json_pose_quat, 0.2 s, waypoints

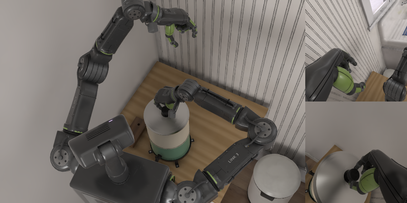R 399 1 374, 0 -1 -100, 13 99 -1, 16, tips 15 25 124, 16 68 125, 6 43 71, -10 40 64, -21 39 57. L 480 -66 748, -5 -27 -96, -68 71 -17, 33, tips 15 -14 124, 15 -80 126, 6 -43 74, -10 -40 66, -21 -39 60. Base. Camera -293 -366 1771, 44 26 -86, 36 -93 -10
{"right": {"position": [0.399, 0.001, 0.374], "rotation": [0.000, 0.064, 0.998, -0.004], "gripper": 0.016, "thumb": [0.015, 0.025, 0.124], "index": [0.016, 0.068, 0.125], "middle": [0.006, 0.043, 0.071], "ring": [-0.010, 0.040, 0.064], "little": [-0.021, 0.039, 0.057]}, "left": {"position": [0.480, -0.066, 0.748], "rotation": [0.071, 0.361, -0.922, 0.118], "gripper": 0.033, "thumb": [0.015, -0.014, 0.124], "index": [0.015, -0.080, 0.126], "middle": [0.006, -0.043, 0.074], "ring": [-0.010, -0.040, 0.066], "little": [-0.021, -0.039, 0.060]}, "base": [0.000, 0.000, 0.000]}

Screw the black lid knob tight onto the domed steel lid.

{"right": {"position": [0.400, 0.001, 0.375], "rotation": [0.000, 0.219, 0.976, 0.000], "gripper": 0.001, "thumb": [0.016, 0.039, 0.120], "index": [0.018, 0.053, 0.121], "middle": [0.006, 0.043, 0.068], "ring": [-0.010, 0.040, 0.061], "little": [-0.020, 0.040, 0.054]}}
